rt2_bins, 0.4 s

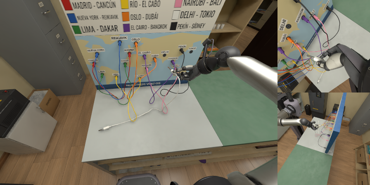R 527 -228 274, 37 88 -30, 20 -39 -90, 3, tips 14 28 104, 15 50 105, 6 38 52, -9 36 47. Base. Head -6 49. Camera 128 -10 609, 66 -6 -75, -10 -99 0

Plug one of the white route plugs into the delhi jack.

0 188 127 120 119 130 66 255 128 128 128 128 128 128 128 128 128 128 128 128 128 128 128 128 128
